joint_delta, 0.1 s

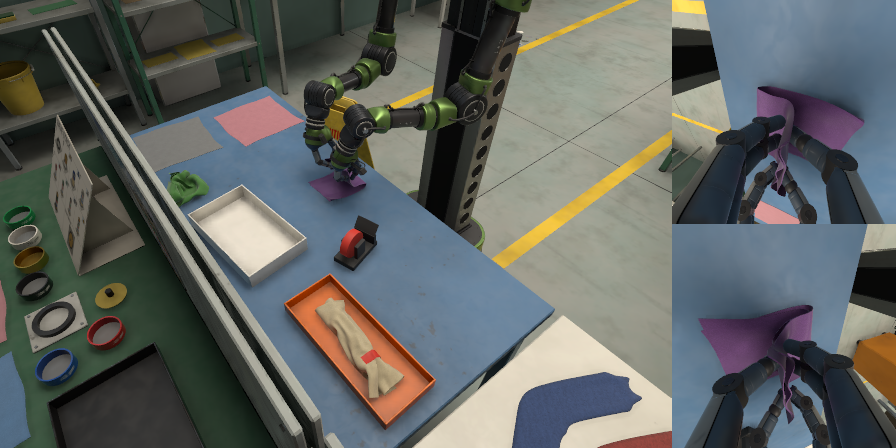R joints -17 7 93 3 -75 -156, 493 -38 68, -29 24 -93, -95 0 30, 0, tips 0 -7 146, 12 8 148, -12 8 148. L joints -16 7 93 4 -75 -157, 493 47 67, -30 -24 -92, 95 0 -31, 0, tips 0 9 147, 12 -7 148, -12 -7 148. Torso joints 698. Base. Camera 1140 888 944, -40 -57 -72, -80 60 -3

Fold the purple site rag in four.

R518570381526478486501t500514493i500488495m500488495 L514571381520481489500t500488495i500511495m500509496 B500500500
